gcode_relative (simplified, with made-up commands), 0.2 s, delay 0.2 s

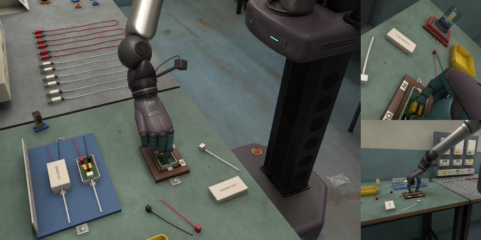R 525 210 35, 0 2 -100, -1 100 2, 11, tips 15 30 125, 15 66 126, 7 45 64, -10 41 58, -22 41 53. Base. Camera 720 787 615, -30 -72 -63, -92 39 0

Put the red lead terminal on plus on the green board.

G91 G1 X-0.1 Y0.5 Z5.2 A-1.1 B0.0 C0.0 S10.5
M100 (middle) -0.9 -1.4 2.2
M100 (ring) 0.0 -1.0 4.3
M100 (little) 0.7 -2.0 3.3
